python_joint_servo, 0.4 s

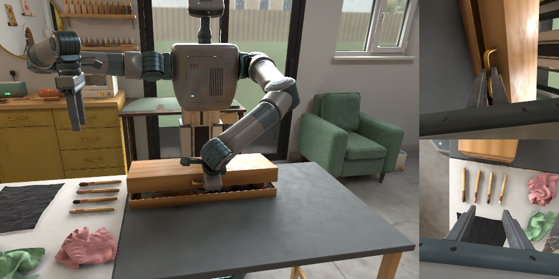R joints 122 83 -106 121 -78 102 -52, 425 -482 308, -1 0 -100, 100 1 -1, 58. L joints 85 -1 -112 59 -47 92 -35, 514 -58 97, -67 0 -74, -74 -2 67, 10. Torso joints 745. Base. Camera 1376 -187 600, -92 15 -36, 15 99 1
right.servo_j([2.137, 1.447, -1.858, 2.120, -1.368, 1.774, -0.899])
right.gripper.move(0.058)
left.servo_j([1.486, -0.021, -1.956, 1.030, -0.828, 1.608, -0.617])
left.gripper.move(0.010)
torso.move(0.745)
base.move(0.000, 0.000, 0.000)

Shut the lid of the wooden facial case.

left.servo_j([1.459, -0.037, -1.957, 0.980, -0.828, 1.630, -0.652])
left.gripper.move(0.008)
